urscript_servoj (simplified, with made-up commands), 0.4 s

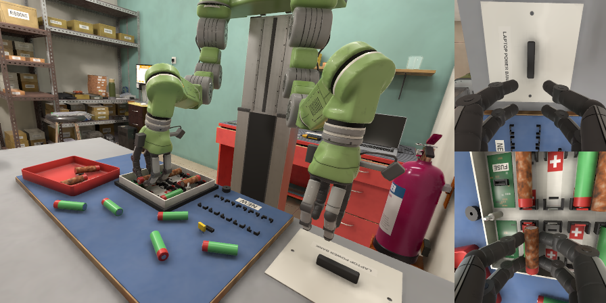R joints -29 11 49 40 117 135 66, 522 -14 51, 0 -24 -97, 1 97 -24, 14, tips 18 -13 146, 18 17 146, -18 17 146, -18 -13 146. L joints 30 0 52 61 61 -149 -150, 471 424 88, 0 0 -100, 100 -2 0, 31, tips 19 24 147, 18 -24 147, -18 -24 146, -18 24 146. Torso joints 712. Base. Camera 878 489 314, -78 -55 -28, -59 80 9
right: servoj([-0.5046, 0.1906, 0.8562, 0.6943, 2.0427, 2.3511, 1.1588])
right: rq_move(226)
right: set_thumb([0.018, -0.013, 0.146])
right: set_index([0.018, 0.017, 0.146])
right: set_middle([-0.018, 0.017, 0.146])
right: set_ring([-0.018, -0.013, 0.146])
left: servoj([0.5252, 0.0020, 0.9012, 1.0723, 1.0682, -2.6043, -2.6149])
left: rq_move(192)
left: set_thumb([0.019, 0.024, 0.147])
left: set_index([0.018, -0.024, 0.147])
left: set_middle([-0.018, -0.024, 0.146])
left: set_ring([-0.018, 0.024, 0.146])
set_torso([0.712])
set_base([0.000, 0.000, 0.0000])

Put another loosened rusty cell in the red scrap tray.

right: servoj([-0.5072, 0.1839, 0.8975, 0.6830, 2.0125, 2.3927, 1.1268])
right: rq_move(255)
right: set_thumb([0.019, -0.004, 0.142])
right: set_index([0.018, 0.005, 0.141])
right: set_middle([-0.018, 0.004, 0.141])
right: set_ring([-0.018, 0.001, 0.140])
left: set_thumb([0.019, 0.023, 0.146])
left: set_middle([-0.018, -0.023, 0.146])
left: set_ring([-0.018, 0.023, 0.146])
set_base([0.000, 0.000, 0.0003])
